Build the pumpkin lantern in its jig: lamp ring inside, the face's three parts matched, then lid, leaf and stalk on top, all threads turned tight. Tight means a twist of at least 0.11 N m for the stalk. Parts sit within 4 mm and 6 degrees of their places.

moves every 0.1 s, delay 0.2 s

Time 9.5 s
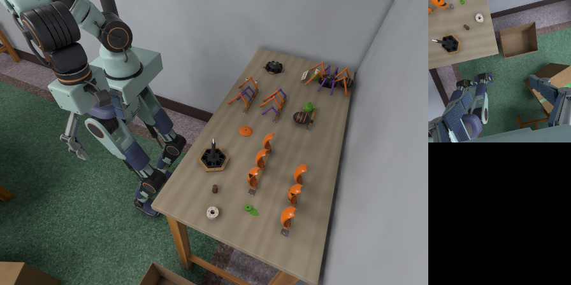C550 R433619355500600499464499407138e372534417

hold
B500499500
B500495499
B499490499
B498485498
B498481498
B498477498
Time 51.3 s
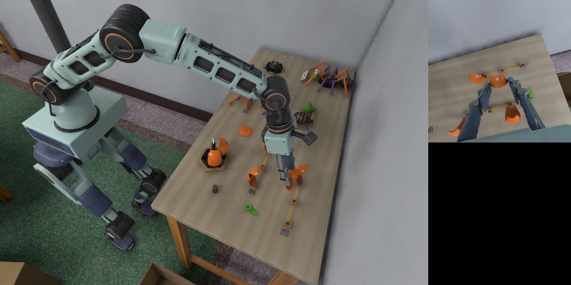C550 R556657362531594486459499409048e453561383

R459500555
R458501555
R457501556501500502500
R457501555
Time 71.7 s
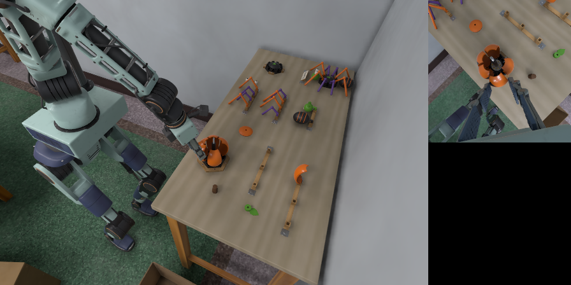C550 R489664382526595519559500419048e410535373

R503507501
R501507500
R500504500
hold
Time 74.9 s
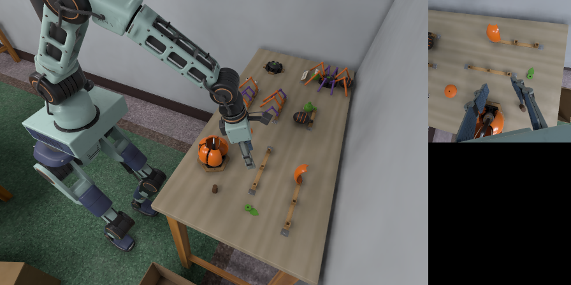C550 R539658373532595498494500400062e443550385

R559505499499518498500
R545507499499513499500
R528508499499508499500
R514506498499504498500
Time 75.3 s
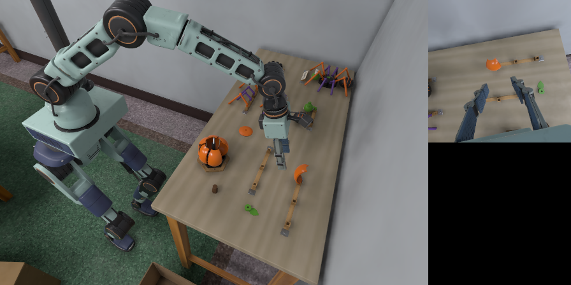C550 R564659373530595488465499406062e461570392

R506505499500502498500
R503503499
hold
hold
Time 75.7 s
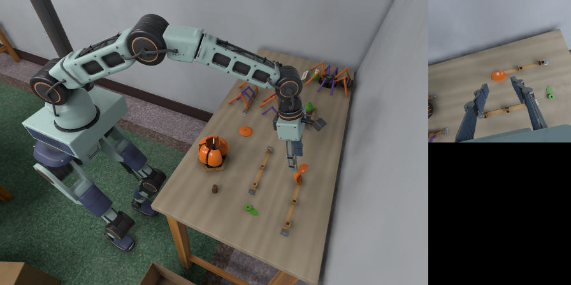C550 R570662373530594486459499409062e464575393

hold
hold
R502509498
R503518497
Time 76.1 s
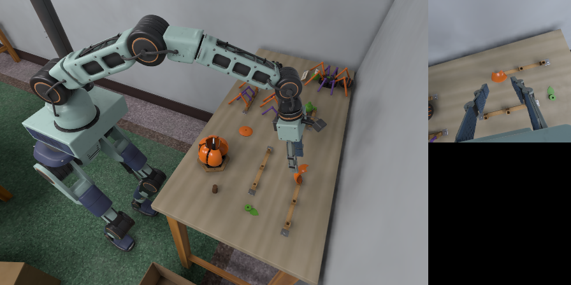C550 R570662373530594486459499409062e464575393

R504520497
R504514497500499500500
R503508498
R502504499
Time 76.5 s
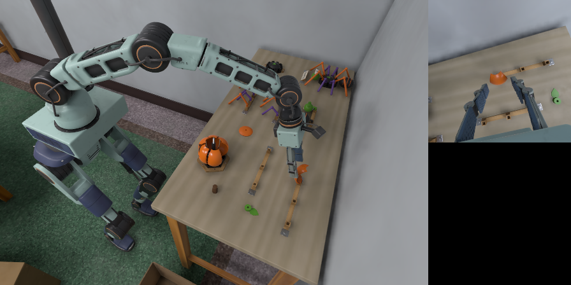C550 R572669371530594486460499409062e466580392

R501502500
hold
hold
R500499500500500500482
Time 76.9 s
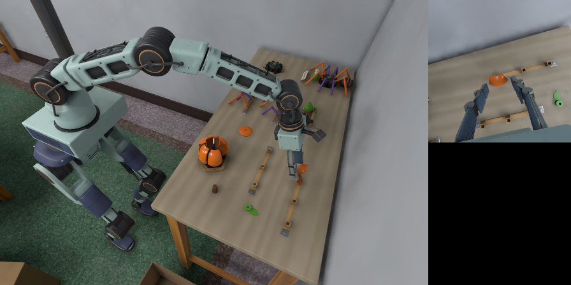C550 R572671371530594486460499408062e467581392

hold
hold
hold
hold
hold
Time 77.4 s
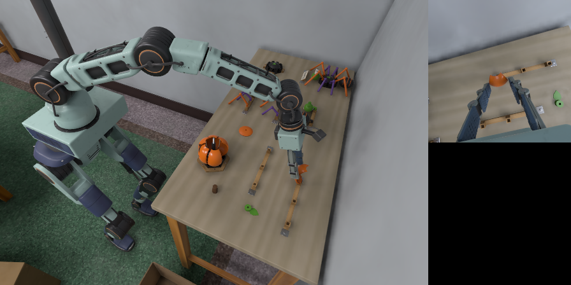C550 R572670371530594486460499408048e467581392

R500500500500500500494
hold
hold
R499491500
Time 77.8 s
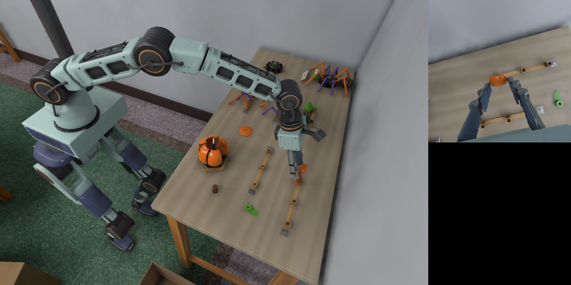C550 R572670371530594486460499408047e467581392

R497482501500497500500
R491481503500487500500
R484487505500476501500
R478491507500466501500
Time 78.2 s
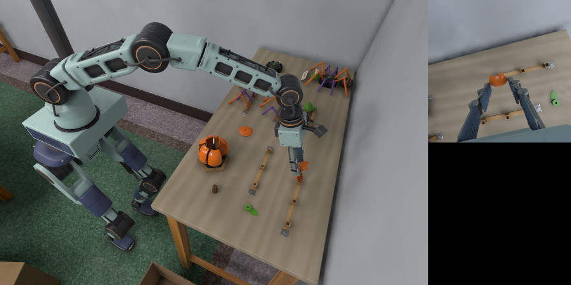C550 R570665372531594488468499405047e464576390

R473493508501458501500
R471495509501453501500
R473496509501452501500
R474497509501451501500
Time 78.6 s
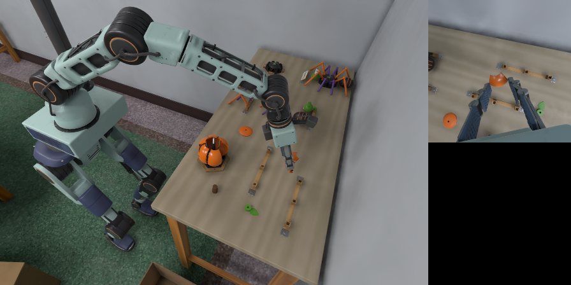C550 R559661375532594508526499404047e454566377

R474498508501451501500
R475498507500451501500
R475498507500452501500
R475498508500452501500
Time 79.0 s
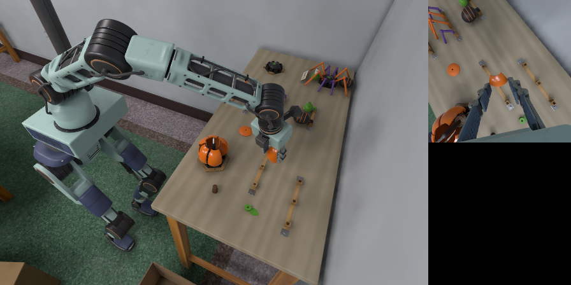C550 R548660378519595527584499446047e451569365

R474499507500451501500
R474499507500452501500
R474499507500452501500e509515501
R473500507499452500500
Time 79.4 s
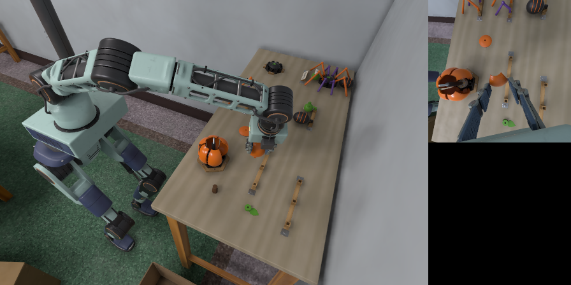C550 R537659381496595532599499514047e454575363

R471501507500452500500
R471502508500456501500
R474504507500462501500
R482507505500472500500
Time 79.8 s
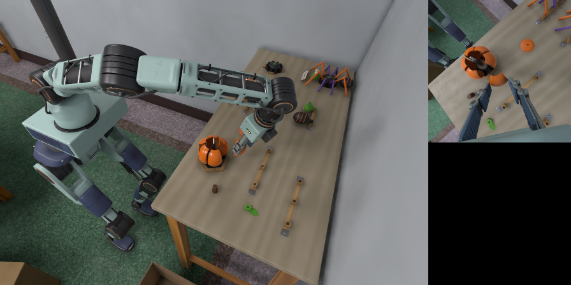C550 R525659384477595522567499575047e455576364

R490508503500482500500
R496508501500491500500
R498506501
R499503500
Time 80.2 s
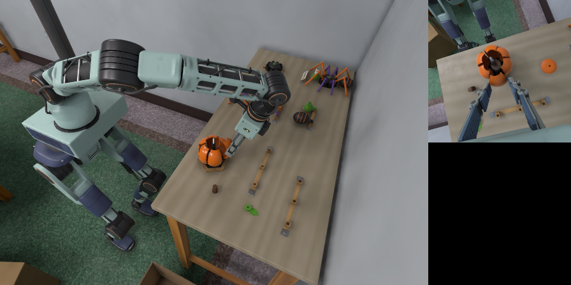C550 R520662385471595513541500591047e455575365

R500502500500500500500
hold
hold
hold
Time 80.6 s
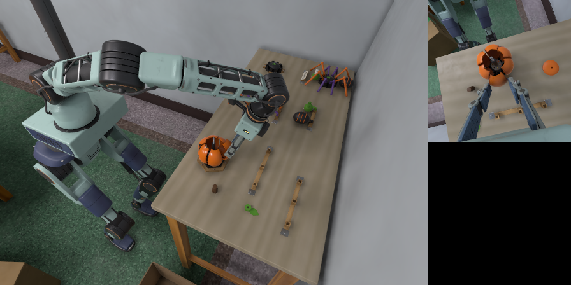C550 R519664385471595513540500592047e455576365

R496502502
R492505503501500500500
R492507503
R495507502
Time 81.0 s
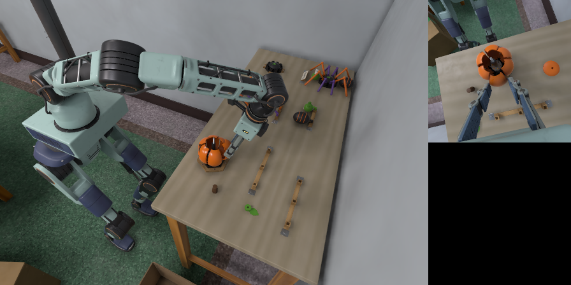C550 R518664386471595513540500592047e454575365

R498507502
R499507501
R500505500501500500500
hold
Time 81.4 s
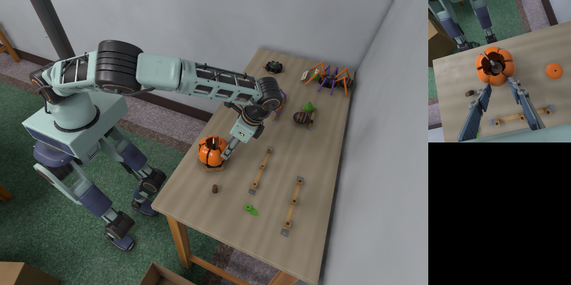C550 R516668387471595514540499592047e453575363

hold
hold
R500504500
R500507500
R500506500
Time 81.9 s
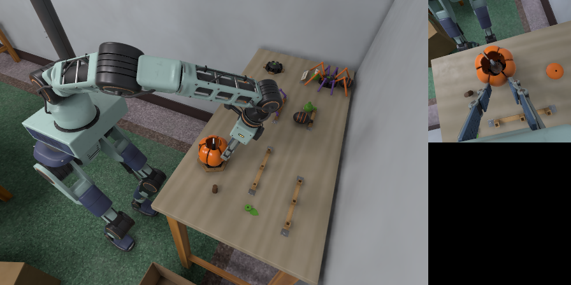C550 R516668386471595514540498591047e453576363

hold
hold
hold
R500500500500500500514
hold
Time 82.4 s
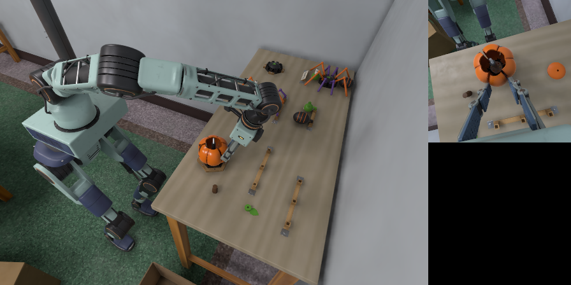C550 R516670386471595515540498591047e454576363

hold
hold
hold
hold
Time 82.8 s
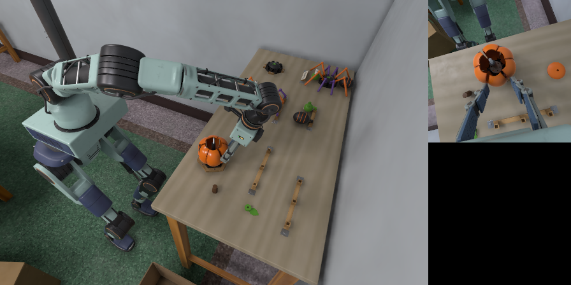C550 R516670386471595515540498591062e454576363

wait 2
R502490499
R505481500499500499514
R508479507499500498500
R510484517498500497500
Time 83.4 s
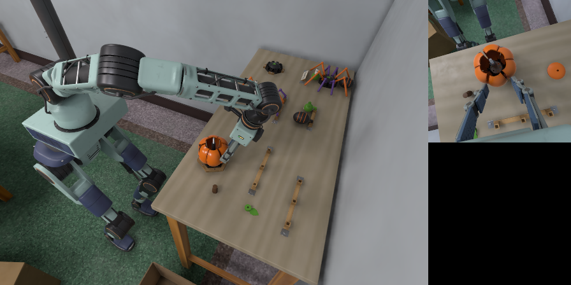C550 R517668386471595514540498591062e453575363

R514491528497500496500
R518498540497500494500
R522507551496500491500
R523513556495500490500
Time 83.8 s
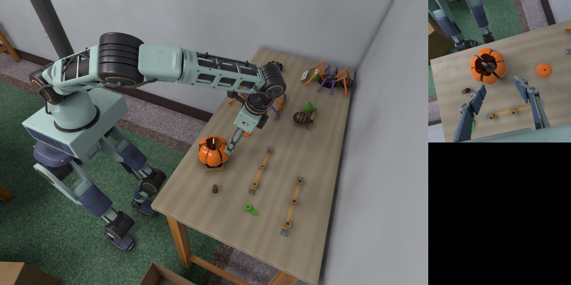C550 R522662395476597511540499591076e456572371

R523517557495500489500
R523521554495500489500
R518524542496500491500
R513526531497500493500e511512518
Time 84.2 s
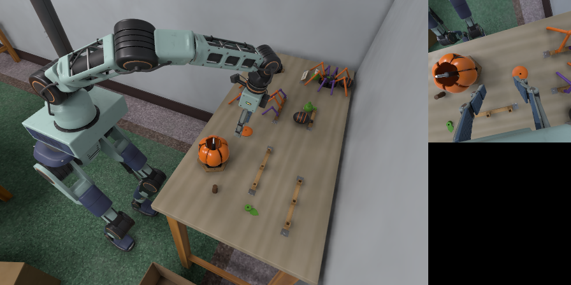C550 R531668420491599504540500592076e461572385

R508525517498500495500e508512509
R504521508e504508505
R501514501500500498500e502503501
R500508500
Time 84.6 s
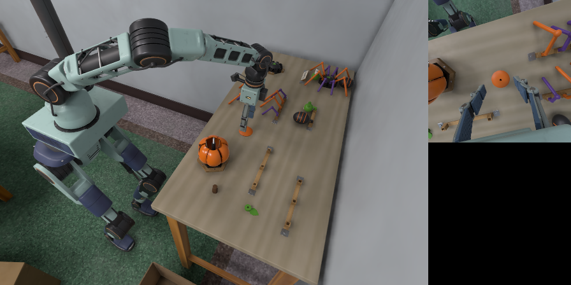C550 R536679431499600500540500592076e465577391

hold
R500501500
hold
hold
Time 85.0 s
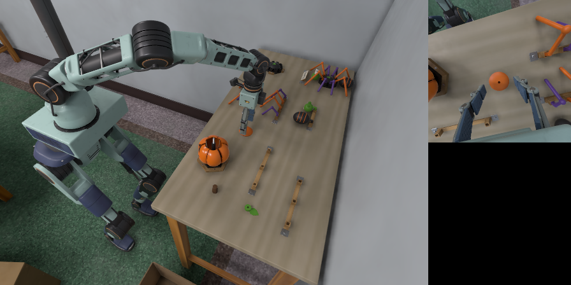C550 R536682431501600500540500592076e465577391

hold
R499509499
R499516499500499499500
R499515499
R500509499500500499500
R500505500
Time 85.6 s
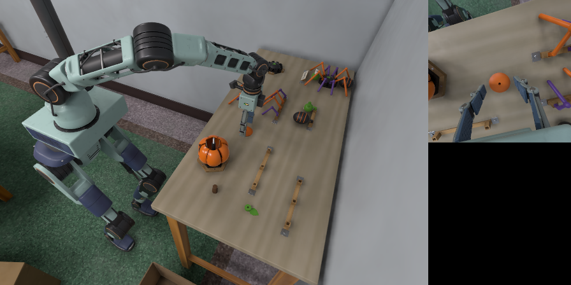C550 R536686431501600500539499592076e466579391

R500504500
hold
R500501500500500500464
hold
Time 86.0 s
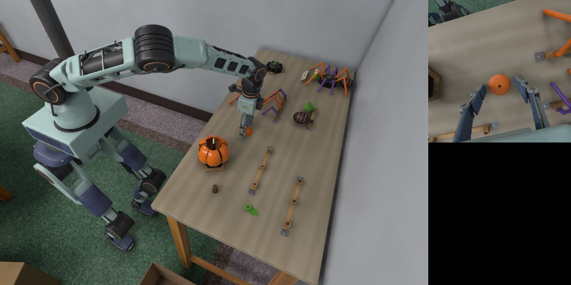C550 R536688431502600500540499592076e466580391

hold
hold
hold
hold
